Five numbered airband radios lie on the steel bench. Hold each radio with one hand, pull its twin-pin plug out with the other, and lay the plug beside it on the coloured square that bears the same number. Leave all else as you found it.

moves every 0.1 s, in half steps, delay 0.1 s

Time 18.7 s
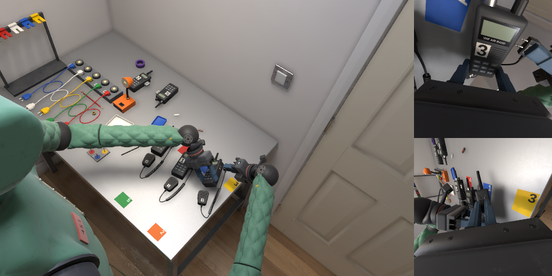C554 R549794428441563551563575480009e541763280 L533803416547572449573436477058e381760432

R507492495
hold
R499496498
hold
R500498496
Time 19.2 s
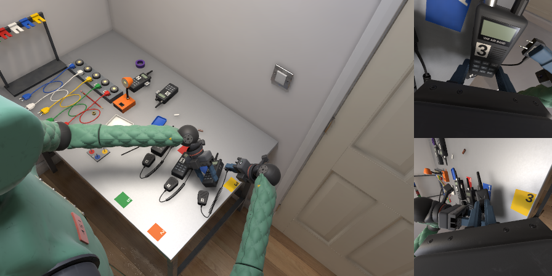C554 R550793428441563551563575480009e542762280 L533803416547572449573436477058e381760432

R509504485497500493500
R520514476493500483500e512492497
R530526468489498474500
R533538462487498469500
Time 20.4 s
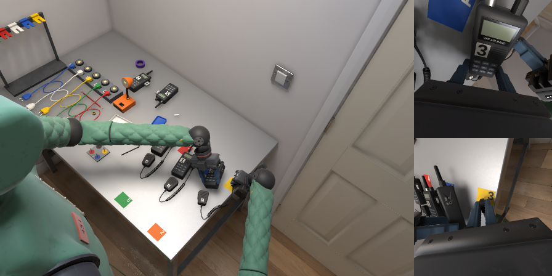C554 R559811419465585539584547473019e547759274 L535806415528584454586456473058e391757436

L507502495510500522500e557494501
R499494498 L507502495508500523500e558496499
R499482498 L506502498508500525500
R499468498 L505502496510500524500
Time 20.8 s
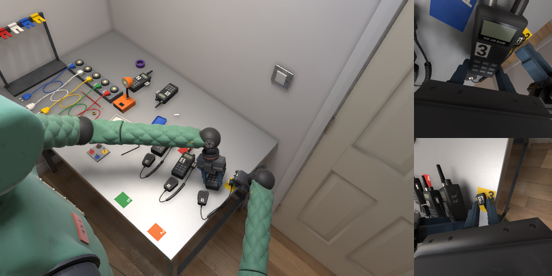C554 R559811419465585539584547473017e547759274 L536807415512590459592475471058e401756438

R499462498502500504500e503496512 L507500497510500524500
R499462498504500509500e498498512 L507500497510500522500
R499466498506500519500e497500512 L505500496508500518500
R503468497509500526500e495502513 L503500497507500517500
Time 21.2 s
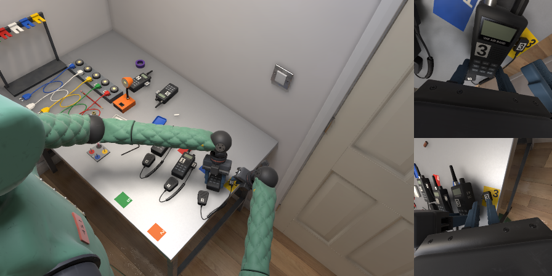C554 R559804419461583540582551473017e548759274 L537808414496594465595493470058e412753438

R507474495511500530500 L504504498505500511500
R510476493510500528500 L507506495
R510482493508500525500 L503506497
R508486494506498519500 L499504498500500500520
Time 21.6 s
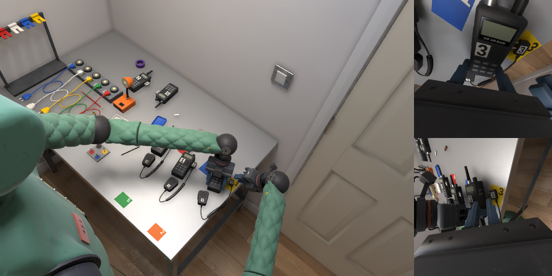C554 R561799418445570546569569478017e547760274 L539810414490594467595500470058e417753438

R505492496503498512500 L498502501
hold
hold
hold
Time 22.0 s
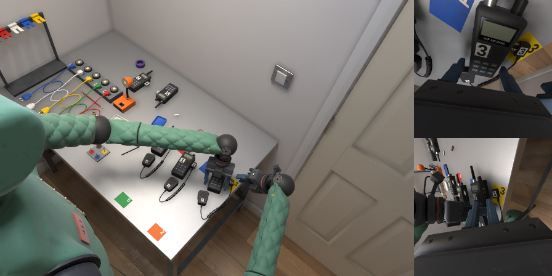C554 R562798418439564546563575480017e546760274 L539811414490594467595500470078e418753437

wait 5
R498498501
L498496501
hold
R497496499
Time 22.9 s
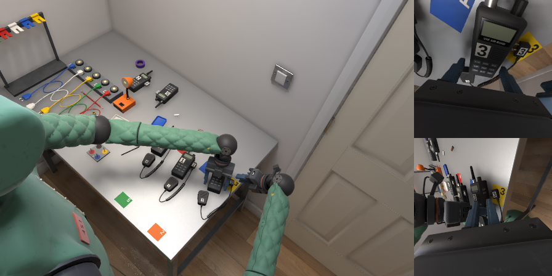C554 R562798418439564546564575480017e546760275 L539811414490594467595500470078e418753438

hold
L499494498
L499480498
R497496499500502500503 L497462499502500499503
R484490503 L486448504506504498500
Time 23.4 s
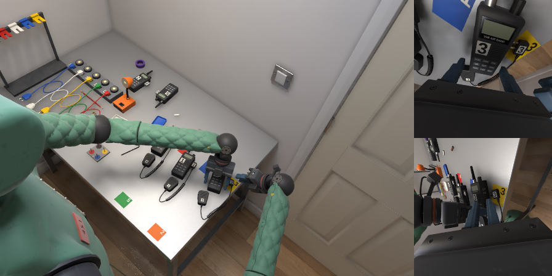C554 R562798418439564547563575480017e546760275 L539808414490594467595500470078e418752438

R467484505500504500508 L470442511511506495505e481486521
R443472514501506502500 L442450523517508493500e452486530
R425464519501510502503 L417466529518508492500e426482536
R414460522501512502500 L403478538520510491500e412476538
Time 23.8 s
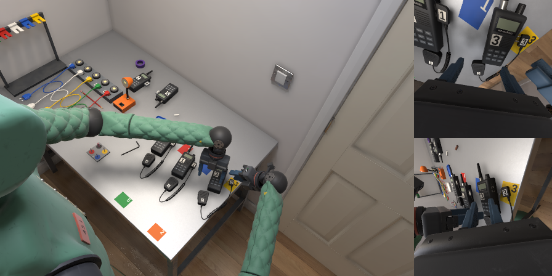C554 R553794421441564549562575477028e544762274 L530798418493597477594499465083e410749443

R414460522501510502500 L405488537520510491500e411474532
R420462522503508503500 L410496533519508494500e416474528
R429468518502508504500 L416498532517508495503e421472523
R445474513501508502500 L432498525514508496500
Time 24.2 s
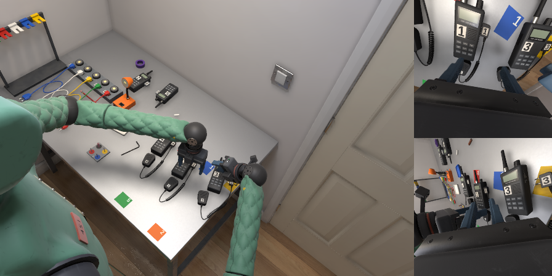C554 R533785426444563554559576473028e536767273 L507796427498600494591499458083e384742453

R458478509501506502500 L449498518510506498500
R473486503501504502500 L469498509506504499500
R486490502 L482498503504502498500
R495494498
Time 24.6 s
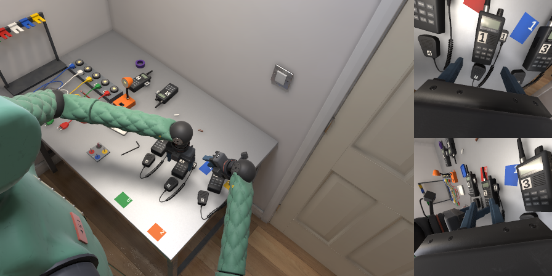C554 R527783428446562556557577471028e533768274 L500796430500600499589500455086e377738455

L497496499
hold
hold
hold
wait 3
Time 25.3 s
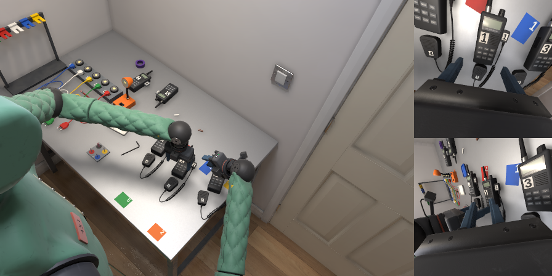C554 R526782428445562556557577471028e533768274 L499796430500600499589500455086e375738455

L501498497
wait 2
R501496497
L500506496503500501493
L500524496
L501544497500500500490
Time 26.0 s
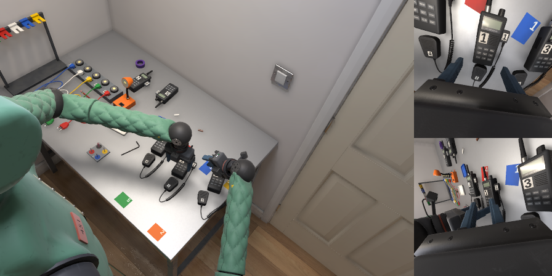C554 R526782428445562556557577471028e533768274 L499798430500600500589500455079e376738455

L501556497
L501552497e507522482
L500538496
L498520496
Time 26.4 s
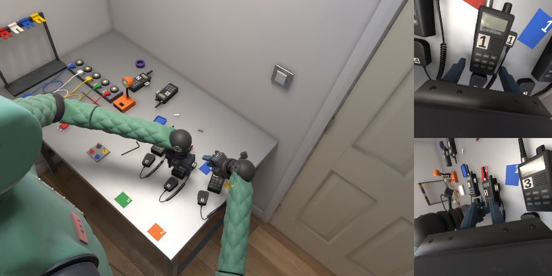C554 R526782428445562556557577471028e533768274 L500809430500600500589500455076e376741452

hold
hold
L499496498502500499471
hold
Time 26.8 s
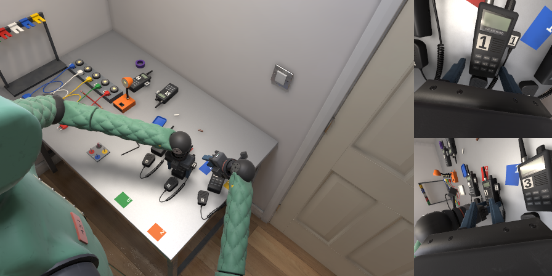C554 R526782428445562556557577471028e533768274 L499811430500600500589500455076e376742451

L501498497500500500500
hold
R499498498
R496502502 L497494499498500496500
R492508506e488506518 L497490499494500492500
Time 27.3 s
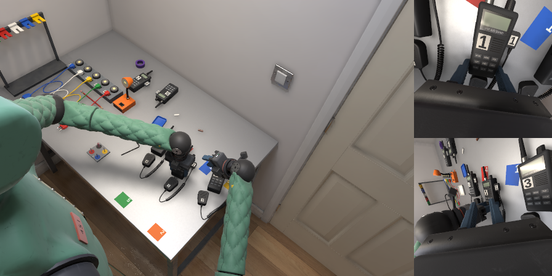C554 R526782428445562556557577471028e533768274 L499811430500600500589500455057e376742451

R484516513 L497486499489500481500
R476522519 L498484496487500471500
R475522522 L497482499486500467500
R475526522 L498482496483500466500
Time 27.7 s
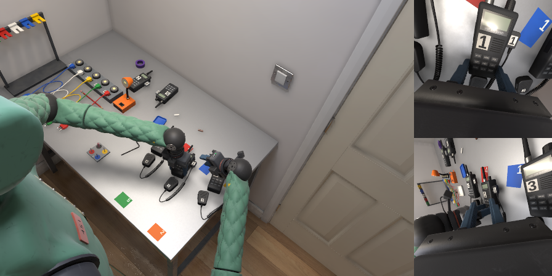C554 R523786431445562556557577471028e530770277 L499809430513599493588485455057e368741451

R480524519 L501482497483500466500
R483518516 L502482499485500465500
R487512510 L499480498484498463500
R490508507 L499480498483498466500
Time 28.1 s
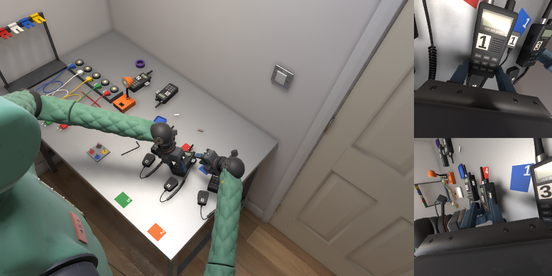C554 R519792436445562556557577471028e527771281 L499806430537591481581458459057e355737451

R493504503 L499482498485500471500
R496502502 L499484498490500476500
hold
L499494498498500496500
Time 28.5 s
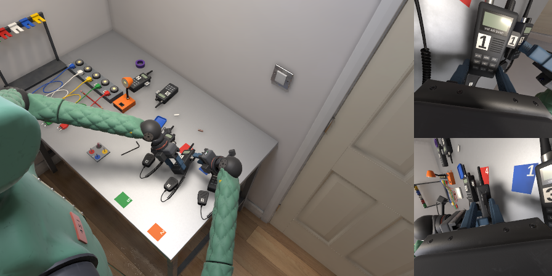C554 R517793438445562556557577471028e526771282 L499803430556578472570438465057e345734449

L499496498
hold
R497498499
R490506507
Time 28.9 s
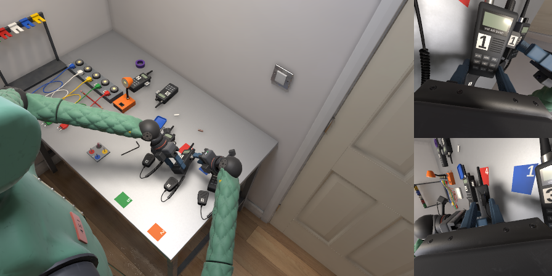C554 R517794438445562556557577471028e526771282 L499803430557577471569436466057e345734449

R482516514
R481518517
R486514513
R492506506
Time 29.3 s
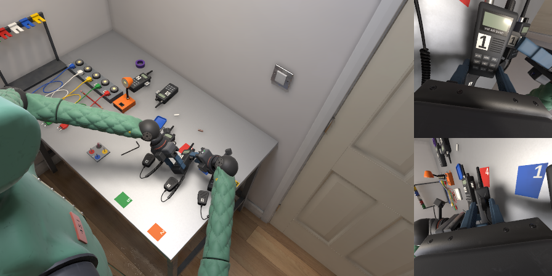C554 R514797441445562556557577471028e524771285 L499803430557577471569436466057e345734449

hold
hold
R500496496500500500472
hold
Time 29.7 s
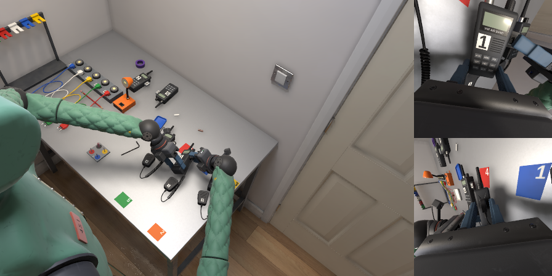C554 R513798442445562556557577471028e524771285 L499803430557577471569436466057e345734449

R499496498
hold
R499496498502502499500
R503492497
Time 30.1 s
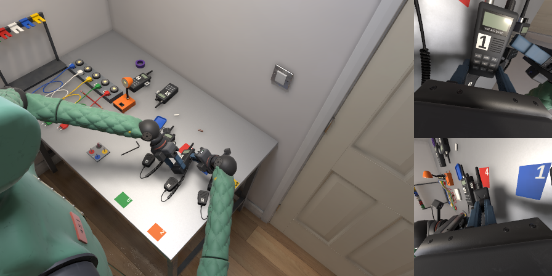C554 R513798442446562556557577471009e524771286 L499803430557577471569436466057e344734449

R508488494503504497500
R512484493503504497500
R515482489503506497500
R519480489503506497500
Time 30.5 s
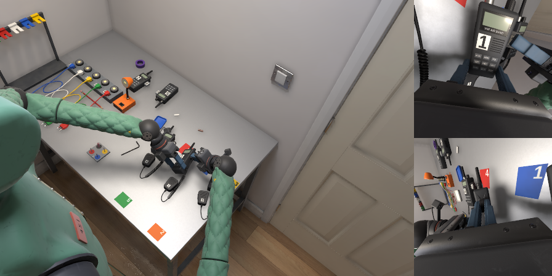C554 R514797441448562558558576470009e524772284 L500802430558576471567435464057e345734449

R521480489503504497500e502498499 L493504499499496503500
R521480489 Le503508492
R511486491
R506492493
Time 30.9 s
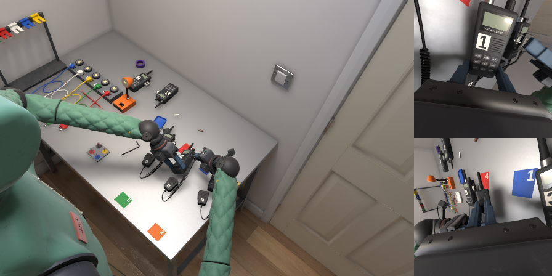C554 R518794440451563560559575470009e524772282 L499803430557577471569436466057e344735448

hold
hold
hold
hold
R509500500496500491500 L499494498
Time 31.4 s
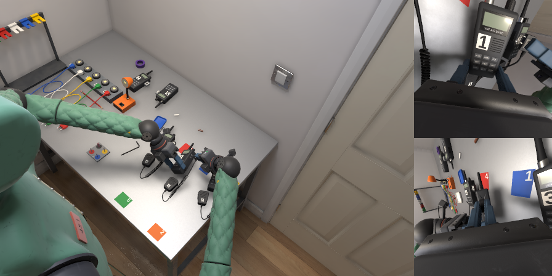C554 R518793439451563560559575470009e525771281 L499803430557577471569436466057e344735448

R519506503491500484500
R527510506486498478500
R533514505484498472500
R533520505483498470500
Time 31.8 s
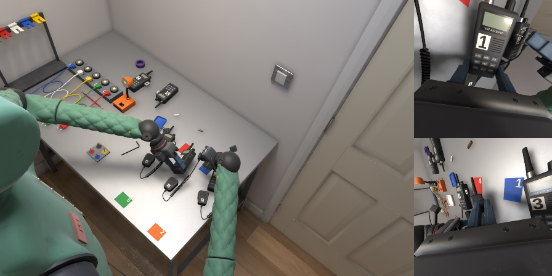C554 R524796441461575553570562464009e531767286 L499803430557577471569436466057e344735448

R532522504482498469500
R529522503480500469500
R527528501480500469500
R519528498484498472500
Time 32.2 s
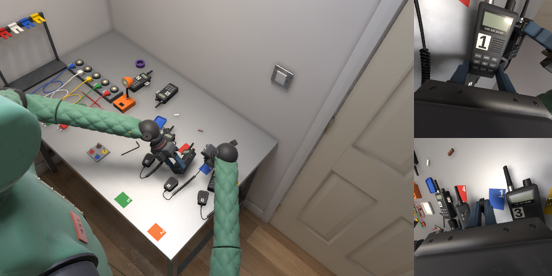C554 R530801442477587543581541458009e536763291 L499803430557577471569436466057e344735448

R512526497485498476500
R507528495489498485500
R503524497495500493500
R501520497499500498500
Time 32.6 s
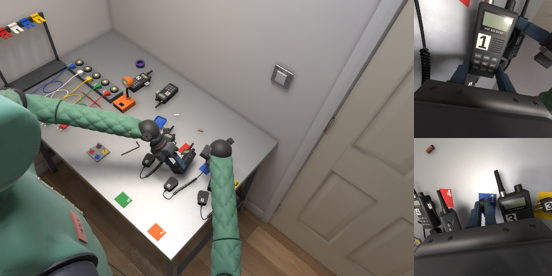C554 R532808442490594534586525456009e538760296 L499803430557577471569436466057e344735448

R499512498500500500510 L501496497503500501500
R499504498500500500508 L500498496504500505500
L502500495505500511500
L505502496509500516500
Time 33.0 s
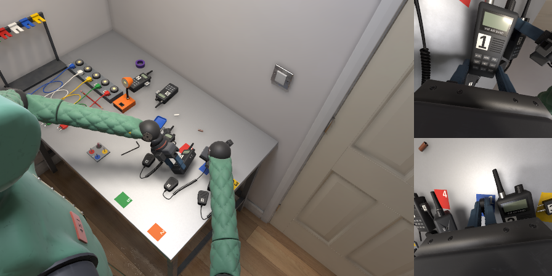C554 R532811442491594533586524456009e537760296 L499804430555579472570438465057e345735448

R501496497 L507504495511500519500
R501482497 L504504494511500521500
R499466498e500498511 L505502496511500521500
R499460498503500503500 L505500496513500520500
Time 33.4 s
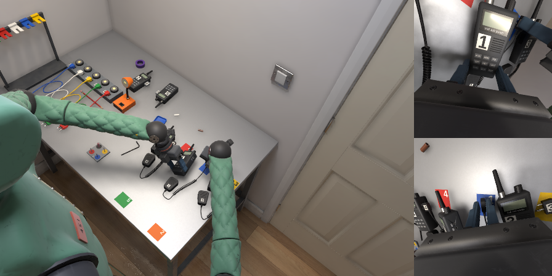C554 R533809442491594534586524456017e537760296 L500805430542588478579453461057e351737449

R498464496505500507500 L504500494513502520500
R500464496509500516500 L504500494512502523500
R503470497513500525500 L504504494512500523500
R508476494515500529500 L505504496512500523500
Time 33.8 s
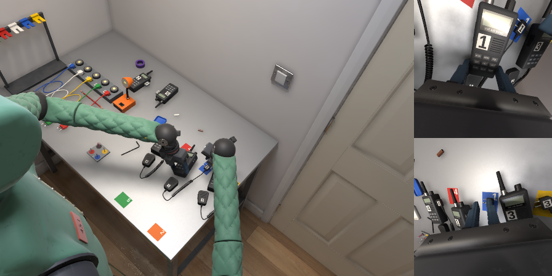C554 R533802442483591538584534457017e538761295 L501807429527595486585470457057e361739451

R511478491515500529500 L505502496511500521500
R511482491513500525500 L505502496511500521500
R508484494510500518500 L505500496513500520500
R503490497505500511500 L504500494511500519500
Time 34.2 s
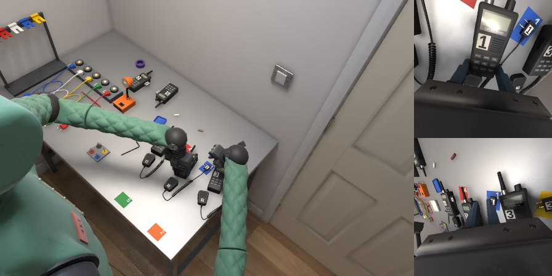C554 R535798441466582547575553462017e538763290 L502808428511599494589488456057e371742451

R500496496502500504500 L503500497509500516500
R498498496 L503504497507500510500
L503506497504500505500
L502506495
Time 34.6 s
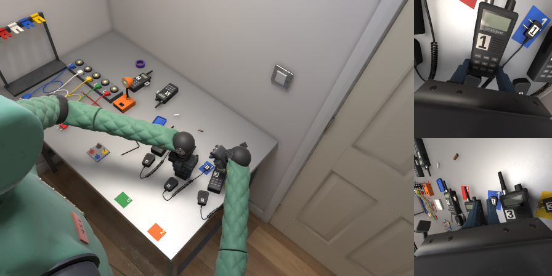C554 R535797441464580548574556462017e537763289 L503810428500600500589500455057e379743451

L500504496500502500520
hold
L501498497
hold
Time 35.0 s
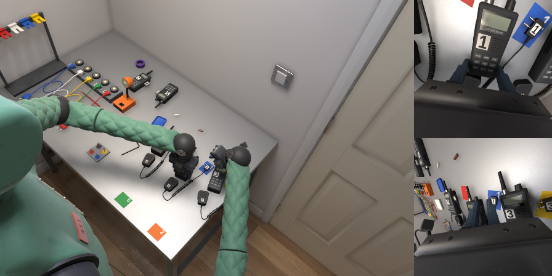C554 R535797441464580548574556462017e537763289 L503811428500600500589500455070e380743451

L499498498
hold
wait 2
L499480498e507502497
L499462498502500499503
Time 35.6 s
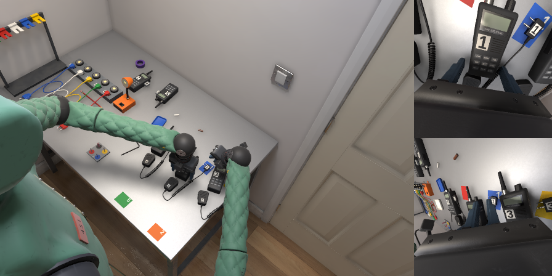C554 R535797441464580548574556462017e537763289 L503811428500600500589500454077e380743451

L489444496506500498500
R497496499501500502503 L474434496511500495500
R485492505502500504500 L445444498515502494500
R466488512504500505508 L420466497515502494504
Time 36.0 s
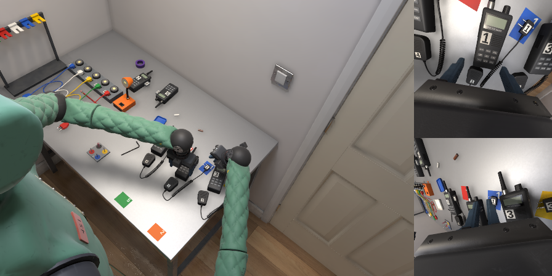C554 R535797441463580548574556462017e537763289 L501801428502600504589500455080e377740453

R439480526507502510500e464512528 L408484509514502492500e413464509
R422474536508504514503e452516536 L412494527514502492500e410460508
R415474541509504516500e451516538 L429498552515502494500
R413474542510502518500e449514539 L449500574515502494500
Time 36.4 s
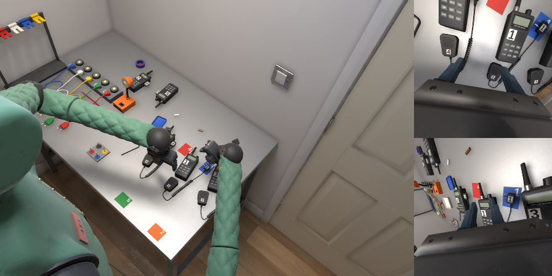C554 R523794446459575551569563464028e530766293 L483796431508599515588500453084e357731456

R418476538509502516500 L468498582513502494500
R424474535509502516500 L478498581513502494500
R439478526507502512500 L488498564510502493500
R456484519504502509500 L491496545508500494500
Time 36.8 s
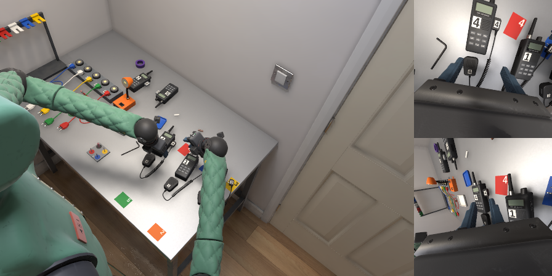C554 R505789456451566557560573467028e520769299 L474797448513596524588500452084e346721460

R470488511502502506500 L496494526506500498500
R483492505503500503500 L497496514
R494494501 L501496506
hold
